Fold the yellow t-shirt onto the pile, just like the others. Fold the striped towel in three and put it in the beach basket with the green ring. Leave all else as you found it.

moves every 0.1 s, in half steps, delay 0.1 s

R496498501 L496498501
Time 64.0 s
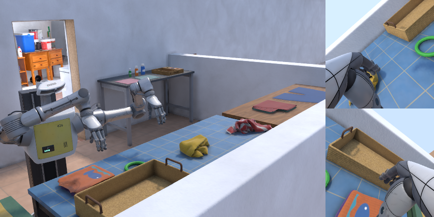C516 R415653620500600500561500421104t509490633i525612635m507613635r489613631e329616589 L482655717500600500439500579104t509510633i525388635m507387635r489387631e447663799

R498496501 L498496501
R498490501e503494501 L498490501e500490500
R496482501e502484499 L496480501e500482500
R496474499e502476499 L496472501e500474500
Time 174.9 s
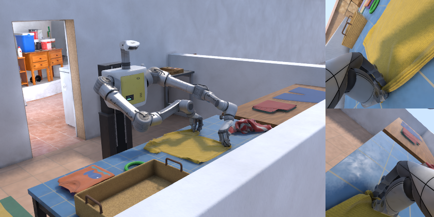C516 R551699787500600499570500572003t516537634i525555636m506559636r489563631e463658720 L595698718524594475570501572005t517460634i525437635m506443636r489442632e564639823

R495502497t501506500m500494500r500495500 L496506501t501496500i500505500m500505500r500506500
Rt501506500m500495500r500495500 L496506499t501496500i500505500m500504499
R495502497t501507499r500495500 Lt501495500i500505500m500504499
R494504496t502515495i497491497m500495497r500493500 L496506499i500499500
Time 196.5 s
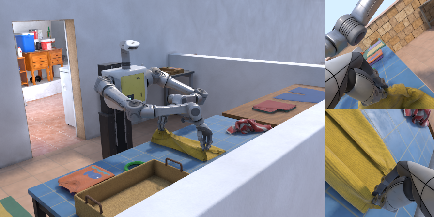C516 R555687678499587450565539566000t518545634i526555636m506551635r489551631e454632696 L491676736474592472564538566000t517460635i525448635m506447637r489448632e563650840

R518504524490500508500t505537480 L529512539490500509500t505460480
R516508524490500508500t505537480 L529514537490500509500t505460480
R515510520490500509500t505537480 L526518534492500509500t505460480
R512512519490500509500t505537480i494478489 L524524530492500509500t505460480
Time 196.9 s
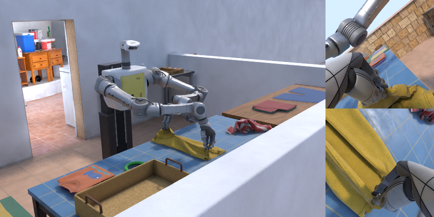C516 R559689683493583444562548563000t518545634i526555636m506551635r489551631e462631703 L498678744467588466561547563000t517460635i525448635m506447637r489448632e565649855

R512514517490500509500t505537480 L521528527490500509500t505460480
R509516516490500508500t505537480 L518530524490500509500t505460480
R509516514490500508500t505537480 L513534521492500509500t505460480
R506518511490500509500t505536480 L509536516492502509500t505461480
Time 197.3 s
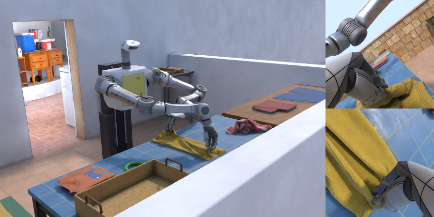C516 R562692686487578438558556559000t518545634i525556636m506551635r489551631e469630711 L503685750461583459557556560000t517460635i525448635m506447637r489448632e564649866

R502520508490500509500t505536480 L506538513492502507500t505461480
R500520506490498508500t505536480 L505538509490500508500t505461480
R497514505491498505500t505536480 L501528504494500506500t505460480e477540512
R495504504497500503500t505536480 L496512501497500503500t505461480e490518501
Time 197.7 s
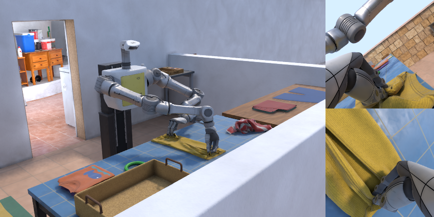C516 R564697687483572433554564555000t518545634i525556636m506551635r489551631e476631720 L505693752456577454553564556000t517460635i525448635m506447637r489448632e559657871

Rt505536480 L496502499t505461480
Rt505536480 Lt505461480
Rt505536480 Lt505460480
Rt505536480 Lt505461480
Rt505536480 Lt505461480
R490498501t505536481 L496500499t505461480
